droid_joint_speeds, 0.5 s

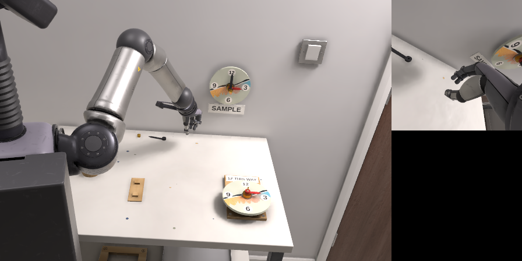R joints 132 21 -34 94 -76 8 87, 483 -485 97, 0 0 -100, 75 -66 0, 25, tips 13 20 105, 20 58 105, 5 58 105, -9 34 55. Torso joints 785. Base. Camera -627 -185 830, 81 -23 -54, -24 -97 6

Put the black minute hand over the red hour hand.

[-0.39, -0.11, 0.55, -0.48, 0.37, -0.73, 0.18, 0.69, 0.000, 0.000, 0.000, 0.000, 0.000, 0.000, 0.000, 0.000, 0.000, 0.000, 0.000, 0.000, -0.001, 0.000, 0.000, 0.000]
